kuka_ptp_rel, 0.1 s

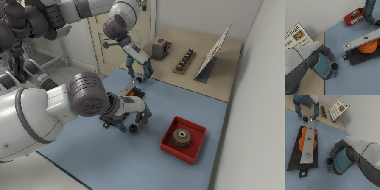R joints 115 44 -70 97 89 -66 -10, 804 -94 888, 0 1 -100, 50 87 1, 42, tips 22 27 154, 33 89 155, 9 90 155. L joints 138 56 -99 129 59 -83 86, 674 181 884, -1 0 -100, -98 -18 1, 42, tips 21 -27 154, 34 -90 155, 9 -89 154. Torso joints 272. Base. Camera 1019 -399 1373, -36 65 -67, 87 49 0

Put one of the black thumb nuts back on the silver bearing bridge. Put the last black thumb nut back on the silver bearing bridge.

R: PTP_REL {A1 -0.50, A2 0.00, A3 -0.18, A4 -0.12, A5 -0.21, A6 0.39, A7 -0.22}
L: PTP_REL {A1 -0.61, A2 -0.05, A3 -0.34, A4 -0.04, A5 -0.69, A6 0.33, A7 0.27}
L: GRIP(42.3)
SET_torso({t1 2.8})
